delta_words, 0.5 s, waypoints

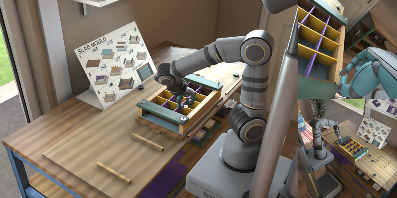R 140 749 1049, -2 100 3, 88 1 48, 8, tips 14 24 90, 15 53 92, 5 38 54. Base. Camera 879, 0 56 83, 100 1 0

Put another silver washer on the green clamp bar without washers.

R right 136 up 6 away 168 tipaway 2 cw 28 close 8t501503499i500495498m500500500
